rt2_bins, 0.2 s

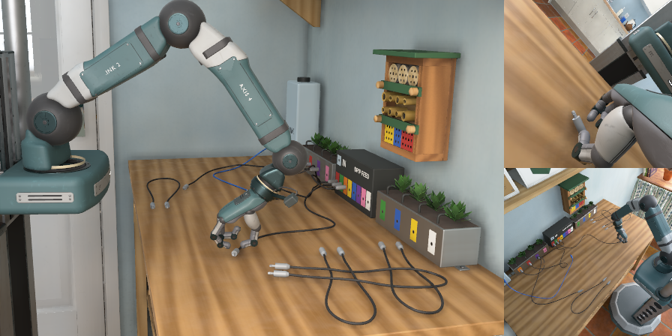R 446 -58 11, -1 12 -99, -100 -3 0, 10, tips 17 29 106, 18 65 107, 6 44 74. Base. Camera 371 -1303 479, 8 97 -22, 100 -8 2

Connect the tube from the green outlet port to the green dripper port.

0 128 126 119 128 128 128 229 128 128 128 128 128 128 128 128 128 128 128 128
